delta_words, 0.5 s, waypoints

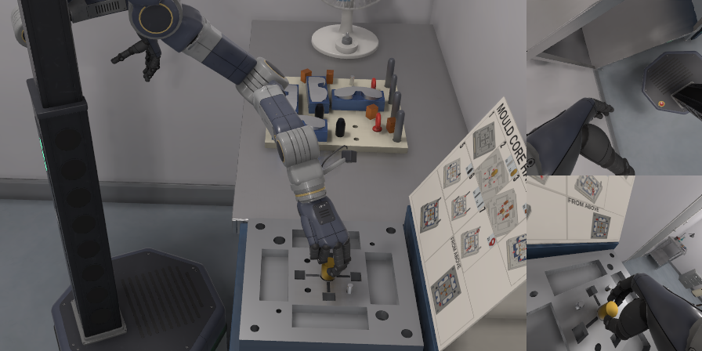R 140 998 1003, 0 100 0, 47 0 -88, 22, tips 15 28 124, 24 65 125, 6 65 125, -11 43 56, -22 42 51. L -354 1023 1782, -67 73 -13, -65 -66 -37, 96, tips 15 12 123, 21 -106 124, 4 -106 125, -13 -107 122, -28 -104 102. Base. Camera 1087, 1 62 79, 100 -1 0

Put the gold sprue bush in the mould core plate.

R down 8 away 1 close 14t502516495i498490497m500492497r500500500l500500500 L right 0 tipaway 0 B500500500
